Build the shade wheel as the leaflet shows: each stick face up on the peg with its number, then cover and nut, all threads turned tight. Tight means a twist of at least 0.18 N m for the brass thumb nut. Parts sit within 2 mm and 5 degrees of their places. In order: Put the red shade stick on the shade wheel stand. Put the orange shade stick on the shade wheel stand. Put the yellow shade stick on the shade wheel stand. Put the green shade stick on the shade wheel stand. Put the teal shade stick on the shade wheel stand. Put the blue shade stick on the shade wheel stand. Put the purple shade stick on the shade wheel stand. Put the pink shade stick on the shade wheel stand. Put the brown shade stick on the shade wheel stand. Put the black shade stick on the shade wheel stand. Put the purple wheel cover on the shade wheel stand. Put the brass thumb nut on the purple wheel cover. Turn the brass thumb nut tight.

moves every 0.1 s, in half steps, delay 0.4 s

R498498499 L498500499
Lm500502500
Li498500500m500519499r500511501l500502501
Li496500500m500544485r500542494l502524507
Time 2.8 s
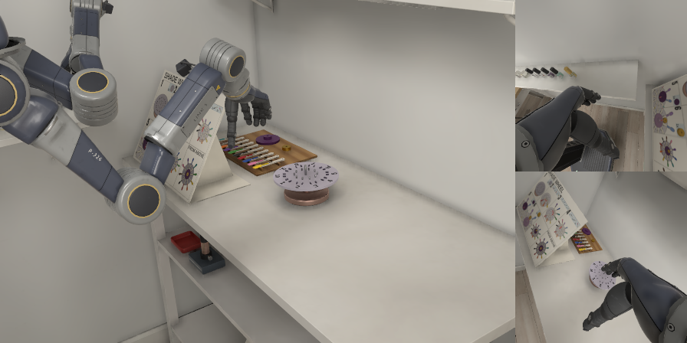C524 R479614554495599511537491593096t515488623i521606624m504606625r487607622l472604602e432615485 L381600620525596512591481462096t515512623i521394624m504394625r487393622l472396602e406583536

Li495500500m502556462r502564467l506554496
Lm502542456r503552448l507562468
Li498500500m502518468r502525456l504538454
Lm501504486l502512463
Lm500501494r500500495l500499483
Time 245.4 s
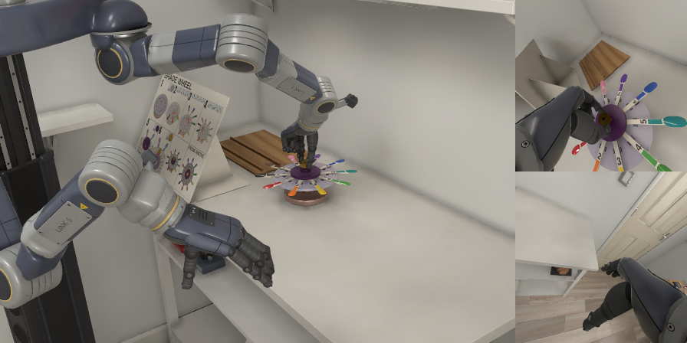C524 R476625431508599510600491504096t515488623i521606624m504606625r487607622l472604602e393627446 L516652597500600500544500410011t514472625i517434626m507456570r490458562l478459556e484558522

Lt496498500i502503499
Lt495501500i504500499
Lt495503500i503498500
Lt500505500i499496500
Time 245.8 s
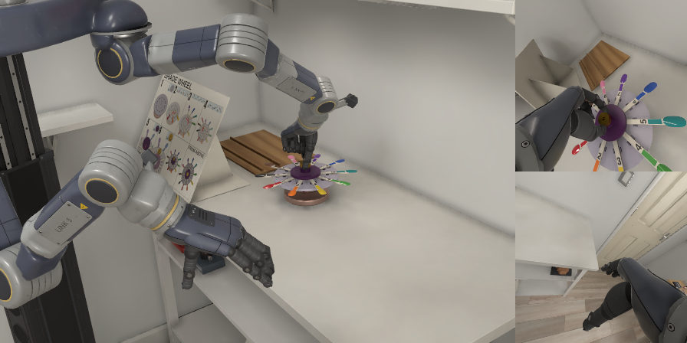C524 R476625431508599510600491504096t515488623i521606624m504606625r487607622l472604602e393627446 L516652597500600500543500410005t505467625i527438626m507456570r490458562l478459556e484558522

Lt508508500i492493500
Lt516508500i486492500
Lt517506500i485495500
Lt511500499i490500500
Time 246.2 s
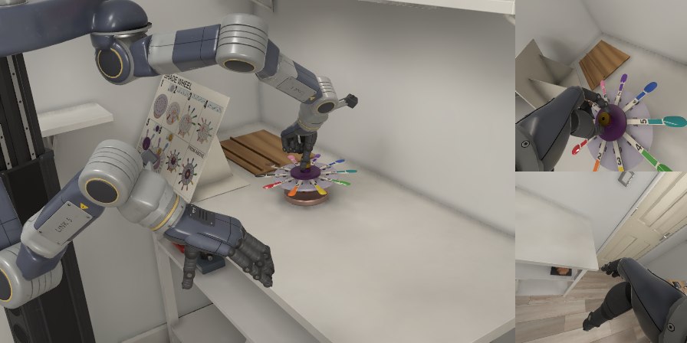C524 R476625431508599510600491504096t515488623i521606624m504606625r487607622l472604602e393627446 L516653597499600500544500410006t499468625i532438626m507456570r490458562l478459556e484558522

Lt505493499i497507499
Lt501488498i501513498
Lt498489498i502513498
Lt497490498
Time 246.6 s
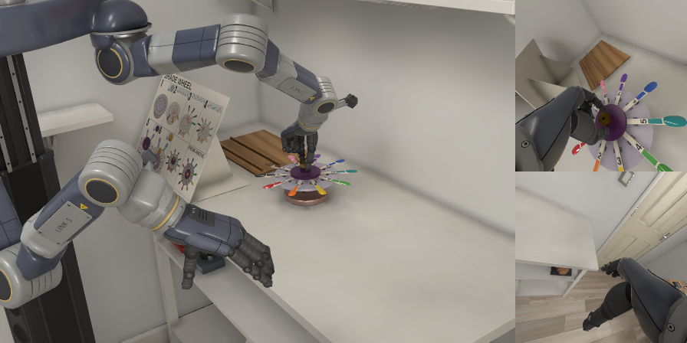C524 R476625431508599510600491504096t515488623i521606624m504606625r487607622l472604602e393627446 L516653597500600500543500410018t515476625i517430626m507456570r490458562l478459556e484558522

Lt497490498i503512497
Lt496489498i504512497
Lt495488498i505512497
Lt495487498i505513497
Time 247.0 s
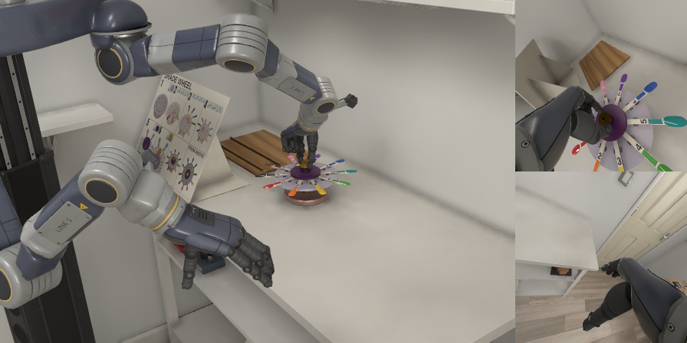C524 R476625431508599510600491504096t515488623i521606624m504606625r487607622l472604602e393627446 L516652597500600500543500410012t517472624i515433626m507456570r490458562l478459556e484558522

Lt496486498i505513497
Lt497486498i503514497
Lt499486498i501514497
Lt496497500i503504500
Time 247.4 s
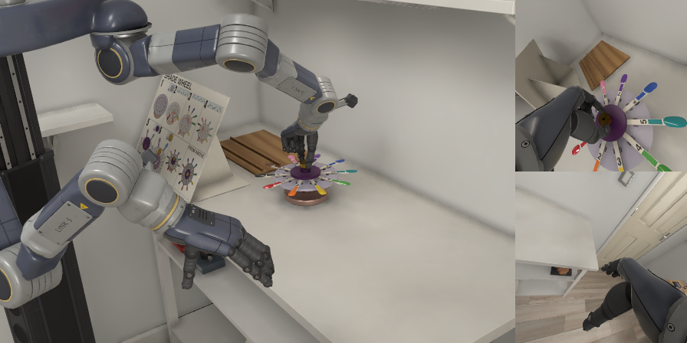C524 R476625431508599510600491505096t515488623i521606624m504606625r487607622l472604602e393627446 L516652597500600500544500410011t511471625i520434626m507456570r490458562l478459556e484558522

Lt496500500i503501499
Lt495503500i504499499
Lt498504500i501497499
Lt505507500i495494500
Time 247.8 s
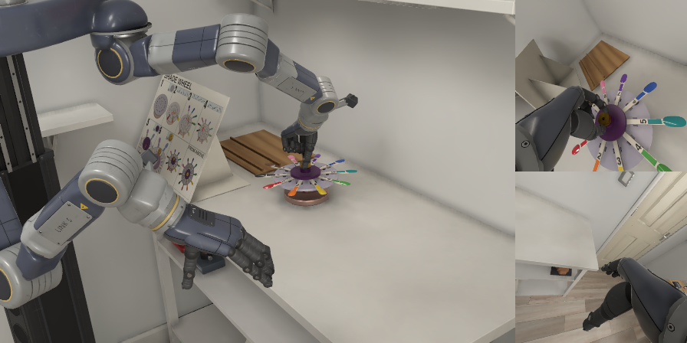C524 R476625431508599510600491504096t515488623i521606624m504606625r487607622l472604602e393627446 L516652597500600500543500410004t504467625i528438626m507456570r490458562l478459556e484558522

Lt513508500i487492500
Lt517507500i484494500
Lt514503499i489498500
Lt508496499i495505500
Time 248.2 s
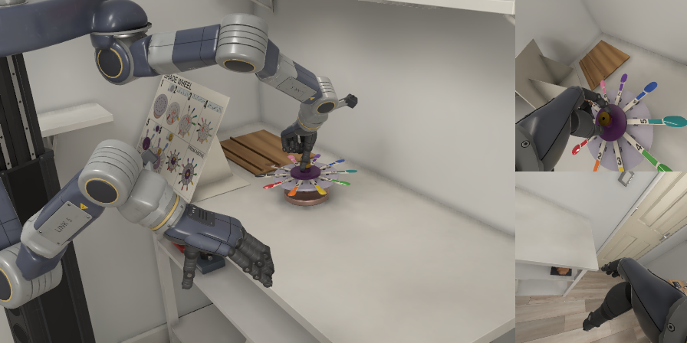C524 R476625431508599510600491504096t515488623i521606624m504606625r487607622l472604602e393627446 L516653597499600500544500410006t498468625i532438626m507456570r490458562l478459556e484558522

Lt503490498i500511499
Lt500487498i501513498
Lt497490498
Lt496490498i502511497
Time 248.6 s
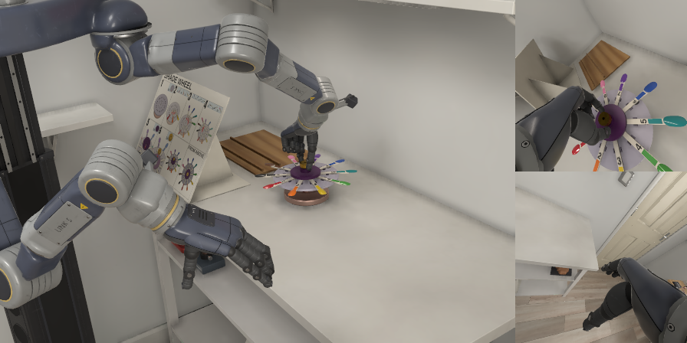C524 R476625431508599510600491504096t515488623i521606624m504606625r487607622l472604602e393627446 L516652597500600500543500410017t517476625i516430626m507456570r490458562l478459556e484558522

Lt495490498i503512497
Lt495489498i505512497
Lt495488498i506513497
Lt495487498i505513497
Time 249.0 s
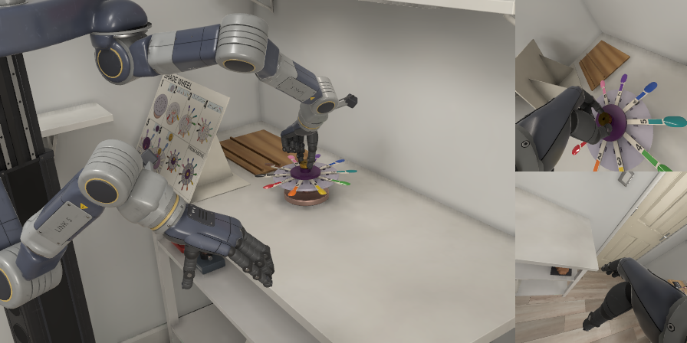C524 R476625431508599510600491504096t515488623i521606624m504606625r487607622l472604602e393627446 L516652597500600500543500410012t518472624i515434626m507456570r490458562l478459556e484558522

Lt496486498i504514497
Lt498486498i502514496
Li500514496
Lt496499500i503502500
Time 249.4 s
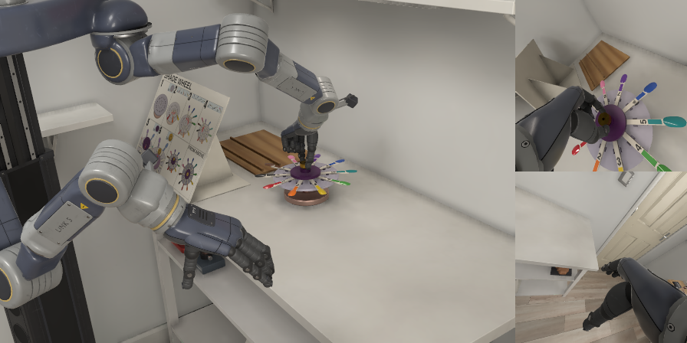C524 R476625431508599510600491505096t515488623i521606624m504606625r487607622l472604602e393627446 L516652597500600500544500410011t511471625i520434626m507456570r490458562l478459556e484558522

Lt495502500i504499500
Lt496503500i503498500
Lt501506500i498495500
Lt509508500i490492500
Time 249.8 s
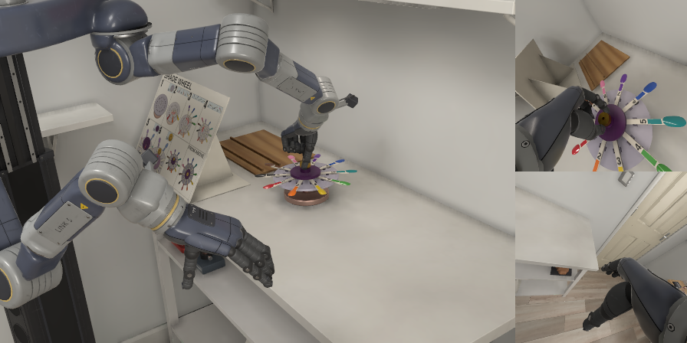C524 R476625431508599510600491504096t515488623i521606624m504606625r487607622l472604602e393627446 L516652597500600500543500410003t503466624i529439626m507456570r490458562l478459556e484558522

Lt516508500i484493500
Lt516505500i486496500
Lt510499499i492502499
Lt504492499i498509499
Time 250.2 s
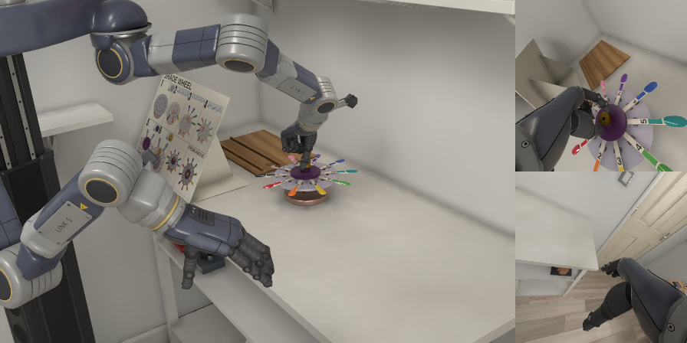C524 R476625431508599510600491504096t515488623i521606624m504606625r487607622l472604602e393627446 L516652597499600500544500410009t500470625i530436626m507456570r490458562l478459556e484558522

Lt501487498i501513498
Lt498489498i502512498
Lt497490498i502512497
Lt496490498i503512497
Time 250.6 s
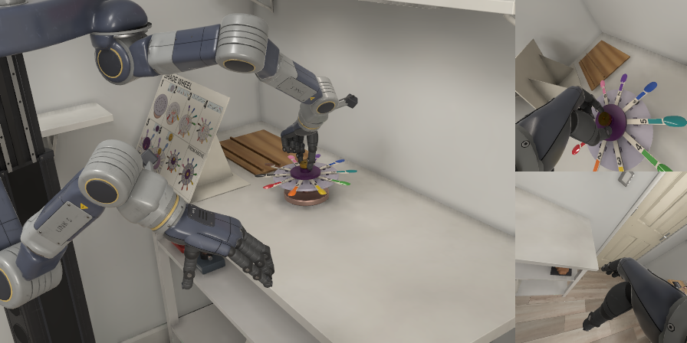C524 R476625431508599510600491504096t515488623i521606624m504606625r487607622l472604602e393627446 L516652597500600500543500410017t517476625i515430626m507456570r490458562l478459556e484558522

Lt496489498i504512497
L497500500t495488498i505512497
Lt495487498i505513497
Lt496486498i505514497
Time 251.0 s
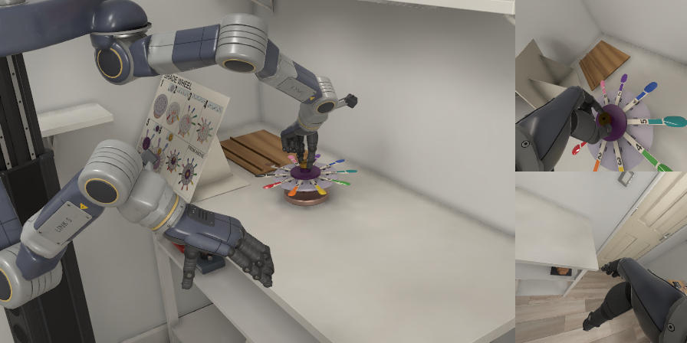C524 R476625431508599510600491504096t515488623i521606624m504606625r487607622l472604602e393627446 L516652597500600500544500410012t516472625i515434626m507456570r490458562l478459556e484558522

Lt497486498i503514497
Lt499486498i501514497
Lt496498500i503503500
Lt496501500i504500500
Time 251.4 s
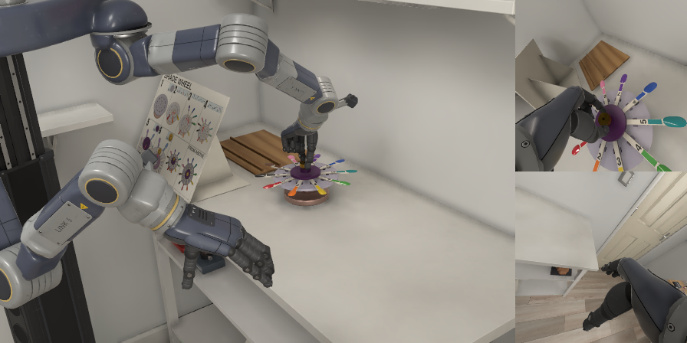C524 R476625431508599510600491504096t515488623i521606624m504606625r487607622l472604602e393627446 L516652597500600500543500410009t508470625i523435626m507456570r490458562l478459556e484558522

Lt496503500i504498499
Lt499504500i500496499
Lt507507500i494493500
Lt514508500i486492500
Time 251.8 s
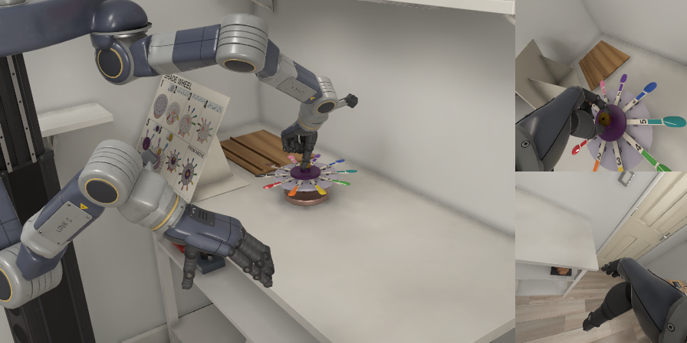C524 R476625431508599510600491504096t515488623i521606624m504606625r487607622l472604602e393627446 L516652597500600500544500410004t501466625i530439627m507456570r490458562l478459556e484558522

Lt517506500i484495500
Lt512502499i489500499
Lt506495499i496506499
Lt502489498i501511499
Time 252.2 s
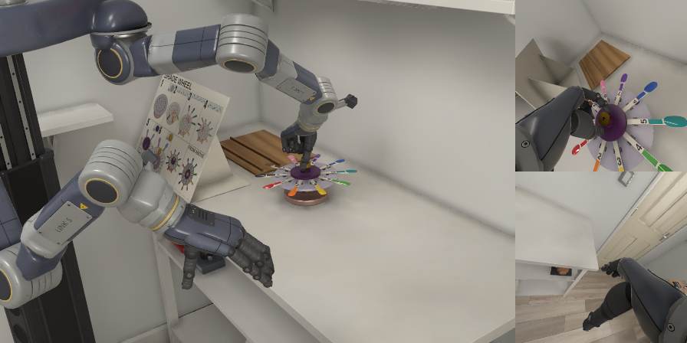C524 R476625431508599510600491504096t515488623i521606624m504606625r487607622l472604602e393627446 L516653597499600500544500410010t501470625i530435626m507456570r490458562l478459556e484558522

Lt500487498i501513498
Lt498490498i502512498
Lt496490498
Lt496489498i504511497
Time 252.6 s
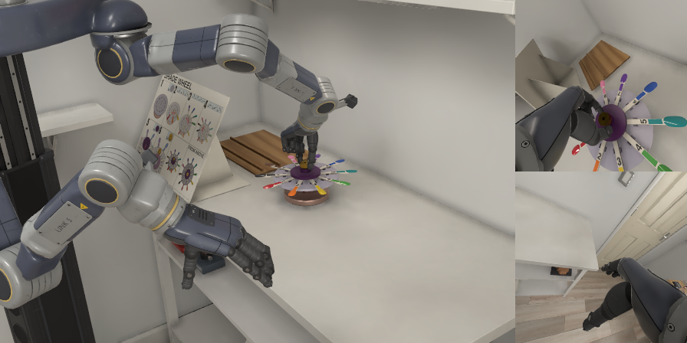C524 R476625431508599510600491504096t515488623i521606624m504606625r487607622l472604602e393627446 L516653597500600500543500410015t517474624i515432625m507456570r490458562l478459556e484558522

Lt495488498i505512497
Lt495487498i506513497
Lt495486498i505513497
Lt497486498i504514497
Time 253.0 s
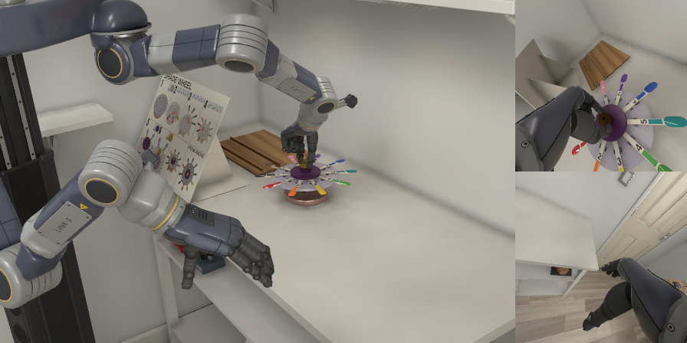C524 R476625431508599510600491504096t515488623i521606624m504606625r487607622l472604602e393627446 L516653597500600500544500410012t516472625i515434626m507456570r490458562l478459556e484558522

Lt498486498
Lt500486498i500513497
Lt495499499i503502499
Lt494501499i505499499
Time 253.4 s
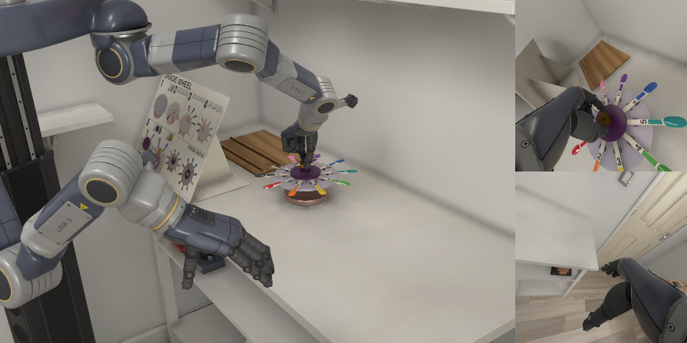C524 R476625431508599510600491504096t515488623i521606624m504606625r487607622l472604602e393627446 L516653597500600500544500410008t507470625i524436626m507456570r490458562l478459556e484558522

Lt496503499i503497499
Lt503506500i497494500
Lt511508500i488492500
Lt516507500i483494500
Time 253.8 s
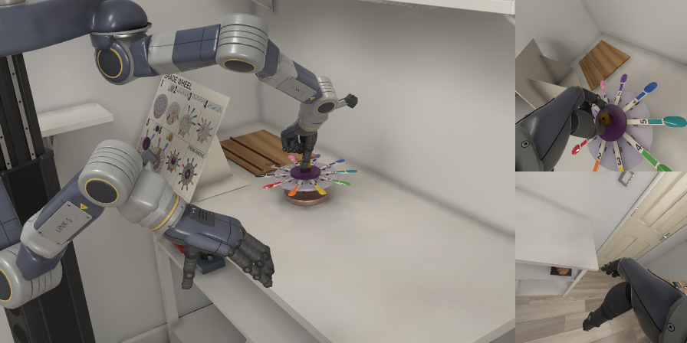C524 R476625431508599510600491504096t515488623i521606624m504606625r487607622l472604602e393627446 L516652597500600500544500410004t503467625i530439626m507456570r490458562l478459556e484558522

Lt515503500i487498500
Lt509498500i494504500
Lt503491499i499510499
Lt500488498i501513498
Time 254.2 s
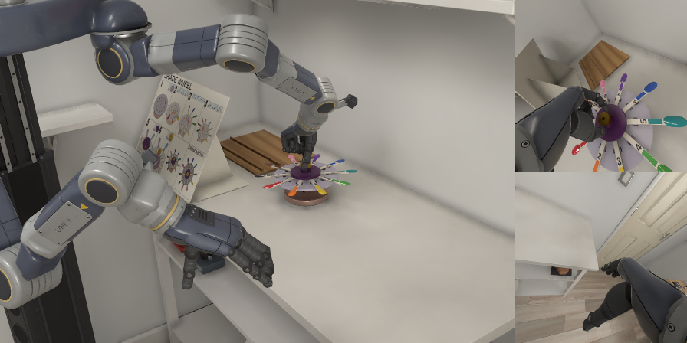C524 R476625431508599510600491504096t515488623i521606624m504606625r487607622l472604602e393627446 L516653597500600500543500410012t504472625i528433626m507456570r490458562l478459556e484558522

Lt497489498i501512498
hold
Lt496490498i503511497
Lt496489498i505511497
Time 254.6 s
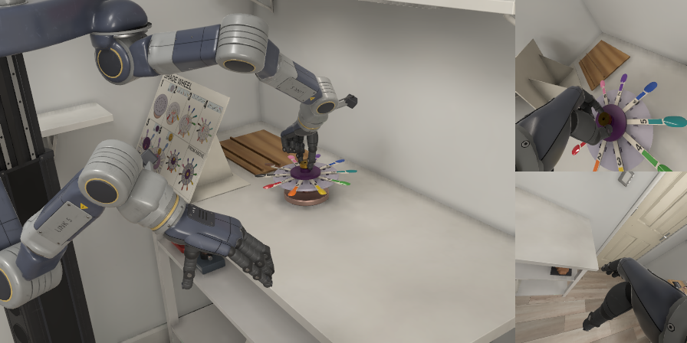C524 R476625431508599510600491504096t515488623i521606624m504606625r487607622l472604602e393627446 L516653597500600500543500410013t518473624i515433626m507456570r490458562l478459556e484558522

Lt494488498i506512497
Lt494487498i506513497
Lt494486498i505513497
Lt495485498i503514497
Li500514496
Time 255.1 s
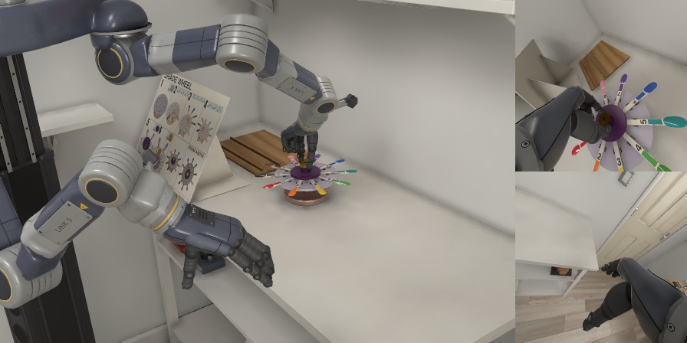C524 R476625431508599510600491504096t515488623i521606624m504606625r487607622l472604602e393627446 L516653597500600500544500410011t515472625i518434626m507456570r490458562l478459556e484558522

Lt499489498i499511497
Lt497495498i501505498
Lt493499499i504499500
Lt492501499i503497500
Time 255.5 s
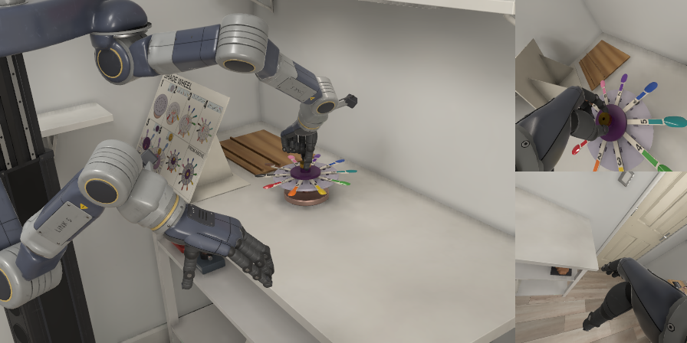C524 R476625431508599510600491504096t515488623i521606624m504606625r487607622l472604602e393627446 L516653597500600500544500410008t508470626i527437626m507456570r490458562l478459556e484558522

Lt498504499i498494500
Lt508507500i492492500
Lt514508500i486493500
Lt514506500i486496500
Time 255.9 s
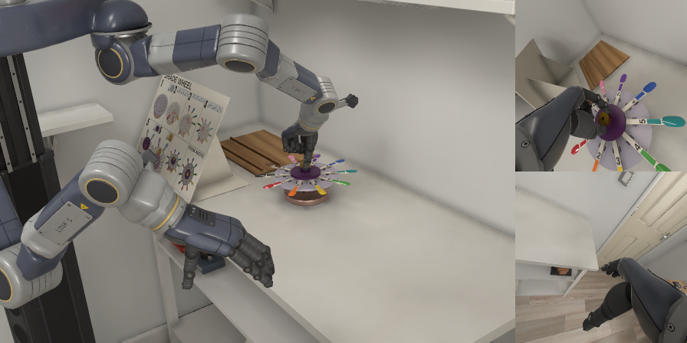C524 R476625431508599510600491504096t515488623i521606624m504606625r487607622l472604602e393627446 L516653597500600500544500410005t504468625i531440626m507456570r490458562l478459556e484558522

Lt499499500i500501500m500500501
Lt502501500i497500500m500501504r500500502l500500501
Lt502501499m500501504l501502504
Lr500500502
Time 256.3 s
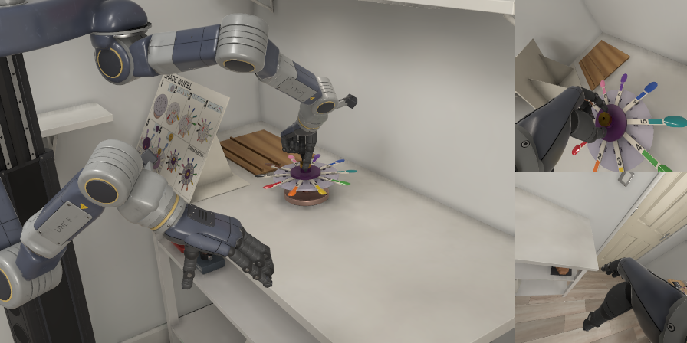C524 R476625431508599510600491504096t515488623i521606624m504606625r487607622l472604602e393627446 L516653597500600500543500410015t507474625i524431626m507456570r490458562l478459556e484558522

Lt502492499i498504499r500501503
Lt500495500i499506500
Lt500496500
Lt500499500i500501500
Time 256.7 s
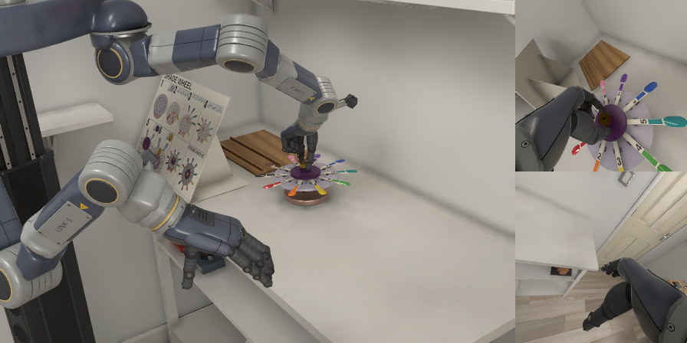C524 R476625431508599510600491504096t515488623i521606624m504606625r487607622l472604602e393627446 L516653597500600500543500410017t513476625i517430626m507457573r490458563l478459557e484558522

Lt501495499i501505498m500500499r500500498l500500499
Lt501491498i501508497m500500497r500500497l500500497
Ll501500497
Lt501491498i501509498m500500497r500500497
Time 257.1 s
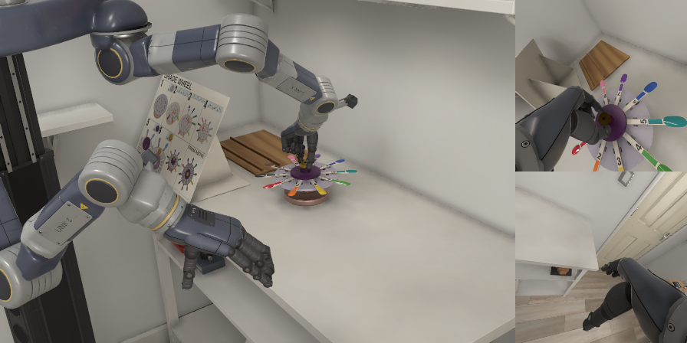C524 R476625431508599510600491504096t515488623i521606624m504606625r487607622l472604602e393627446 L516653597500600500543500410013t515473625i515433626m507457574r490459566l479461560e484558522

Lm500500497r500500497l501499497
Lm500500497
Lt500491498m500500497r500500497
Lm500500497r500500497l500500498
hold
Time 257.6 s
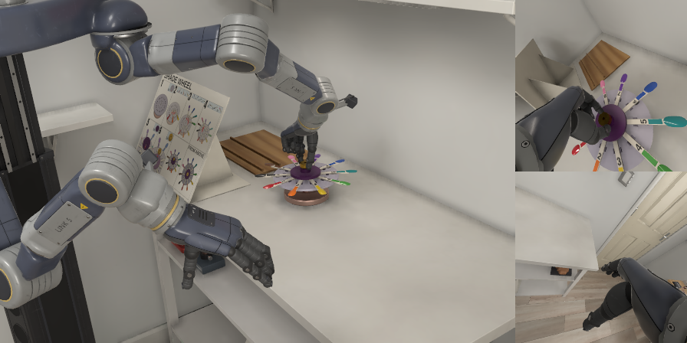C524 R476625431508599510600491504096t515488623i521606624m504606625r487607622l472604602e393627446 L516653597500600500543500410011t515472624i515434625m507457570r490459563l479461557e484558522

Lm500500497r500499497l500500498
hold
Lt501492498i501507498m500499498l500499499
Lt500495499i500505499m500499500r499499500
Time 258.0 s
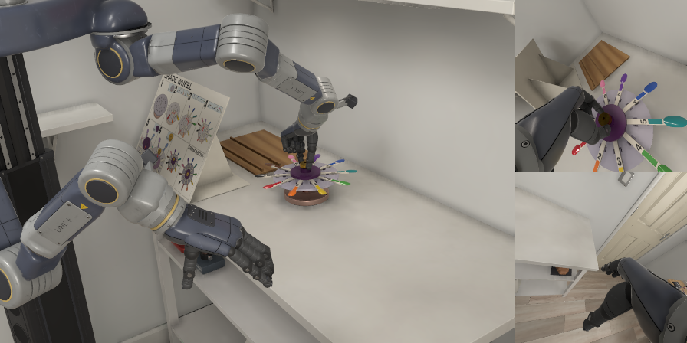C524 R476625431508599510600491504096t515488623i521606624m504606625r487607622l472604602e393627446 L516653597500600500543500410011t515472624i515434625m507457566r490460559l479460554e484558522

Li500504499m500499502r499499501l500499501
Lt500496499m500500503r500500502l500500502
Li501505499r500500502
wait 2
Li500504499m500500501r500500501l500500501
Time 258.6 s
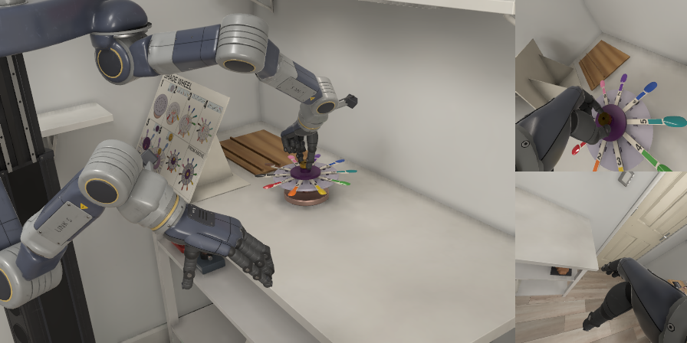C524 R476625431508599510600491504096t515488623i521606624m504606625r487607622l472604602e393627446 L516653597500600500543500410012t515472624i515433625m507456565r490458558l478459552e484558522

Lt500504500i500496500m500500502r500501502l500500502
Lt500505500i500495500m500500503
Lm500500503r500500502l501500502
Lm500500503r500500502
Lr500500502l500501502
Lt500499500i500501500m500500502r500500502
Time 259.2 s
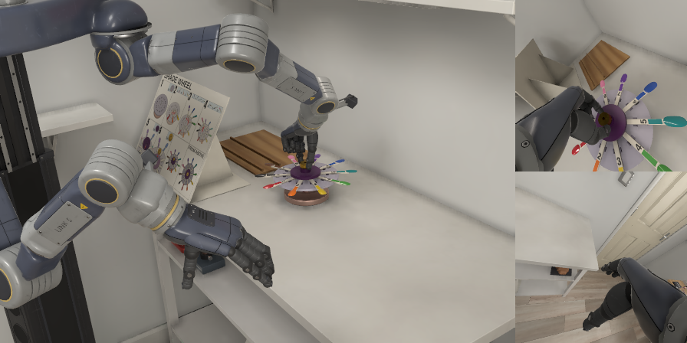C524 R476625431508599510600491504096t515488623i521606624m504606625r487607622l472604602e393627446 L516653597500600500543500410015t515474624i515432625m507456568r490459561l478459555e484558522

Lt500495499i500505499
Lt501489499i501511499r500500501
Lt501487498i501513498r500500501l501500501
Lt498489498i501511498m500500501
Li502510498
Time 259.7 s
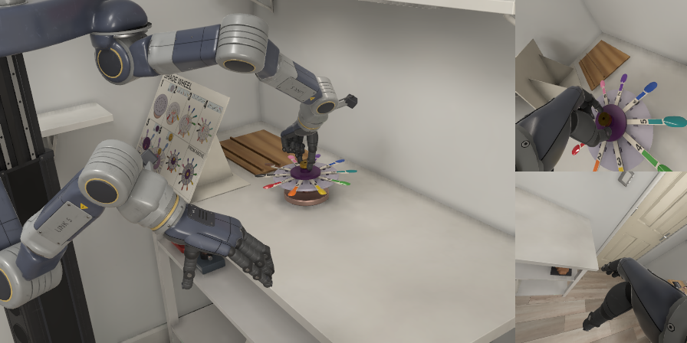C524 R476625431508599510600491504096t515488623i521606624m504606625r487607622l472604602e393627446 L516653597500600500543500410019t515477624i515428625m507456571r490459563l478460557e484558522

Lt497489498i504510498
Lt496489498i505511497r500500501
Lt495488498i505512497
Lt495487498i505512497
Lt496486498i504513497
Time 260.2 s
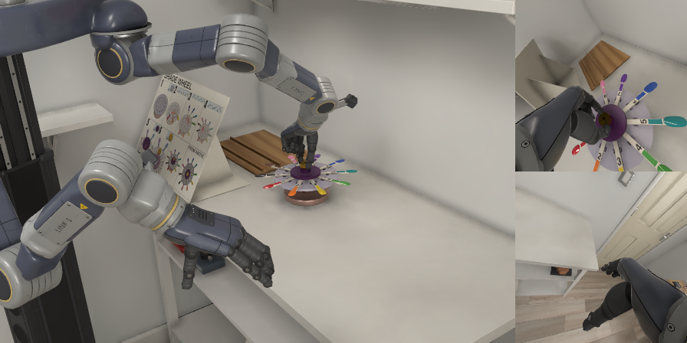C524 R476625431508599510600491504096t515488623i521606624m504606625r487607622l472604602e393627446 L516653597500600500543500410011t513472624i515434625m507456573r490459565l479460559e484558522

Lt497486498i503513497m500499501
Lt498486498i501513497
Lt493497499i504503500
Lt492500499i505500500
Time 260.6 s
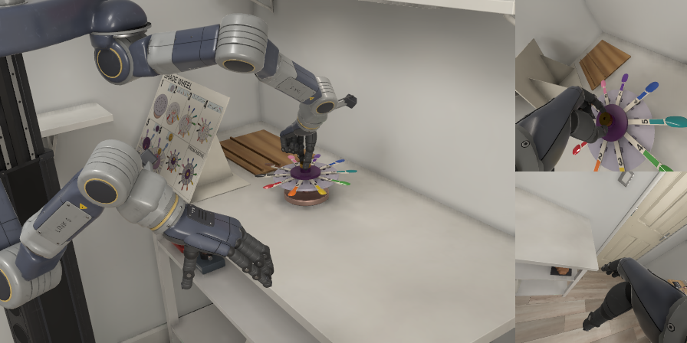C524 R475625431508599510600491504096t515488623i521606624m504606625r487607622l472604602e393627446 L516653597500600500544500410009t508470625i522435626m507456573r490459565l479460559e484558522

Li504498500
Lt500506500i499495500
Lt508508500i492493500
Lt515509500i486492500
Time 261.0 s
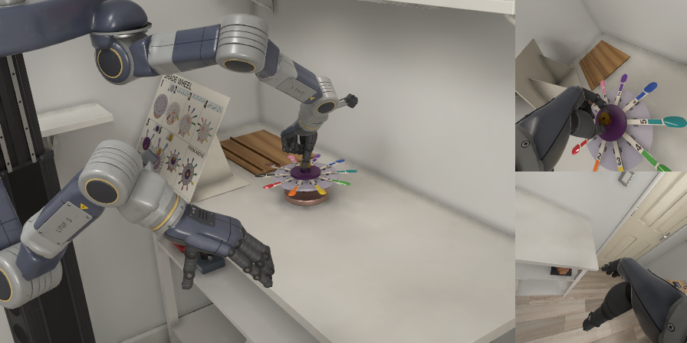C524 R476625431508599510600491504096t515488623i521606624m504606625r487607622l472604602e393627446 L516653597500600500544500410003t500466624i530439626m507455574r490459565l479460559e484558522

Lt515507500i486495500
Lt510500499i491501499
Lt504493499i496508499
Lt502487498i500512498
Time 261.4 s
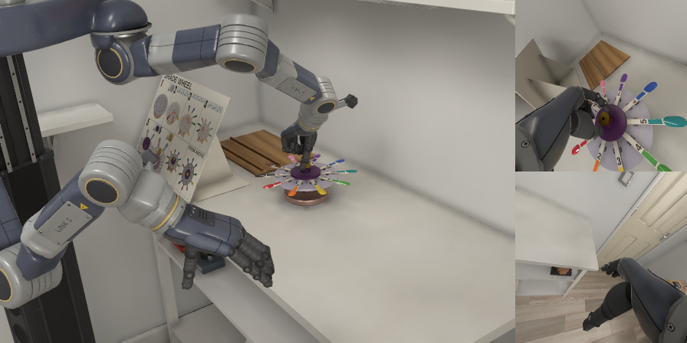C524 R476625431508599510600491504096t515488623i521606624m504606625r487607622l472604602e393627446 L516653597500600500543500410011t500471624i529434626m507455574r490459565l479460559e484558522

Lt499488498i501512498
Lt498490498i502510498
Lt497490498i503510498
Lt497489498i504511497
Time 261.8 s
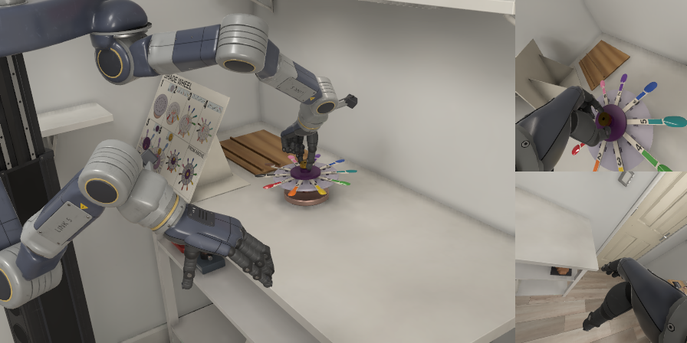C524 R476625431508599510600491504096t515488623i521606624m504606625r487607622l472604602e393627446 L516653597500600500543500410015t514474624i516432625m507455574r490459565l479460559e484558522

Lt496488498i505511497
Lt495487498i505512497
Lt496487498i505512497
Lt497486498i504513497
Li501514497
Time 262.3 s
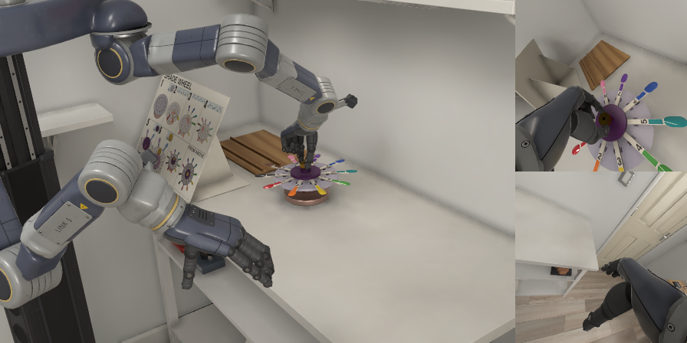C524 R476625431508599510600491504096t515488623i521606624m504606625r487607622l472604602e393627446 L516653597499600500544500410010t510471624i519435626m507455574r490459565l479460559e484558522

Lt494497500i503504500
Lt493499499i504501499
Lt493501499i505499499
L496498499t498503499i502497499
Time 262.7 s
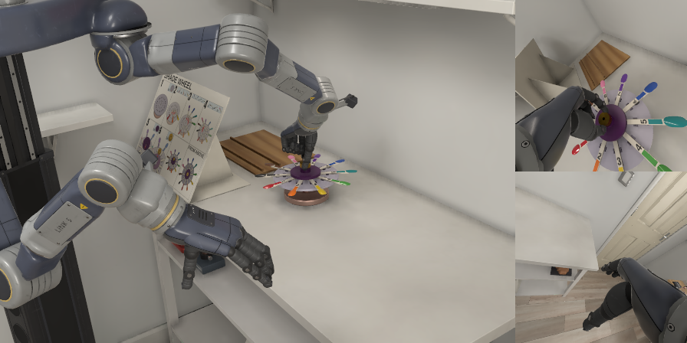C524 R476625431508599510600491504096t515488623i521606624m504606625r487607622l472604602e393627446 L516653597500600500544500410006t505468625i527437626m507455574r490459565l479460559e484558522

L498496499t504507500i495493500
Lt512509500i488492500
Lt516508500i485493500
Lt512503500i488498500
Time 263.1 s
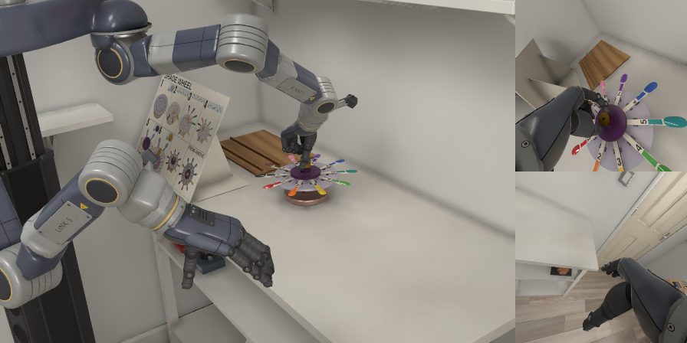C524 R476625431508599510600491504096t515488623i521606624m504606625r487607622l472604602e393627446 L516653597500600500544500410005t497467624i532438625m507455574r490459565l479460559e484558522

Lt507496499i494505500
Lt503489498i499511499
Lt502487498i501513498
Lt498490498
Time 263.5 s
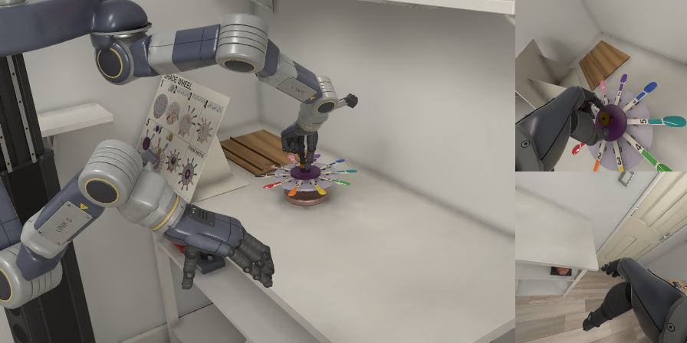C524 R476625431508599510600491504096t515488623i521606624m504606625r487607622l472604602e393627446 L516652597500600500543500410019t512476624i517429625m507455574r490459565l479460559e484558522

Li502510497
Lt497490498i503510498
Lt497490498i504511497
Lt496489498i504511497
Li504511497
